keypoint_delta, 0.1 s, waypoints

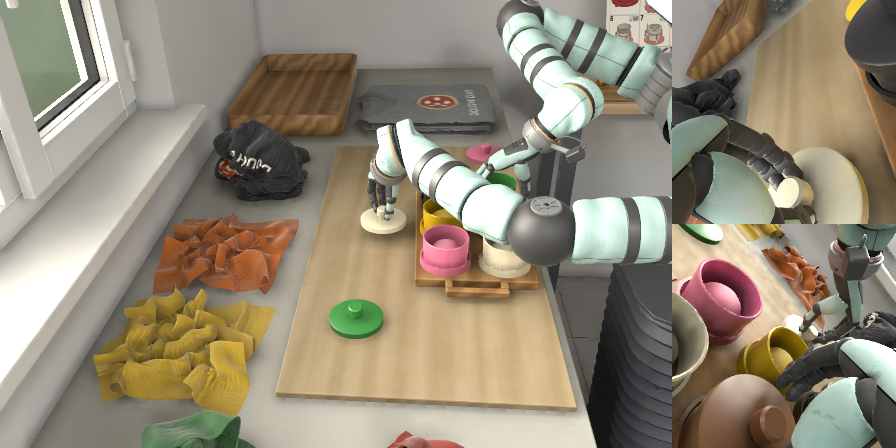R 265 589 1004, -3 100 3, -99 -4 11, 62, tips 15 -1 104, 20 75 104, 6 72 105. L 59 629 1043, 0 100 0, 36 0 -93, 18, tips 13 -24 104, 20 -55 105, 6 -55 105. Base. Camera 690, -3 53 85, 100 5 0

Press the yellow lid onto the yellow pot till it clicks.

R500475510491500501505499500t499506500i501493501m500494501 L513453492495501514506500487t501493498i499504499m500502499 B500500500
